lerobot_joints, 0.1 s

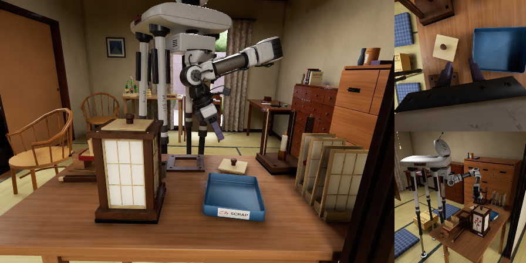R joints -28 106 100 125 89 100 19, 601 -118 175, 14 44 -89, 91 -40 -5, 38. Torso joints 683. Base. Camera 1180 -552 386, -83 49 -27, 50 86 3
{"j1.pos": -27.5, "j2.pos": 105.6, "j3.pos": 100.2, "j4.pos": 125.0, "j5.pos": 88.6, "j6.pos": 99.8, "j7.pos": 19.3, "grip.pos": 35, "t1.pos": 683.0, "forward.pos": 0.0, "left.pos": 0.0, "turn_left.pos": 0.0}

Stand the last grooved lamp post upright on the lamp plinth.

{"j1.pos": -27.5, "j2.pos": 105.7, "j3.pos": 100.1, "j4.pos": 125.1, "j5.pos": 88.5, "j6.pos": 99.8, "j7.pos": 19.1, "grip.pos": 35, "t1.pos": 683.0, "forward.pos": -15.3, "left.pos": -26.2, "turn_left.pos": 0.0}
